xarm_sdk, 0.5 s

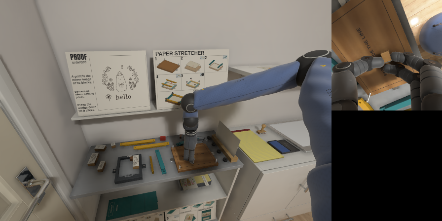R 642 -320 32, -1 -10 -100, -81 58 -5, 4, tips 0 -17 159, 15 17 160, -15 4 158. Base. Head -16 28. Camera 144 -31 641, 85 -23 -47, -27 -96 0
arm.set_servo_cartesian([642.4, -320.0, 32.3, -177.1, -4.7, -125.7])
arm.set_gripper_position(24)
arm.move_thumb(0.0, -16.7, 158.7)
arm.move_index(15.2, 16.7, 160.5)
arm.move_middle(-15.2, 3.6, 157.6)
base.move(0.0, 0.0, 0.0)
head.move(-15.5, 27.8)

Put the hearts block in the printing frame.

arm.set_servo_cartesian([641.7, -318.9, 48.9, -178.9, 9.7, -131.0])
arm.set_gripper_position(0)
arm.move_thumb(0.0, -11.6, 156.2)
arm.move_index(15.2, 10.2, 157.2)
arm.move_middle(-15.2, 3.4, 157.6)
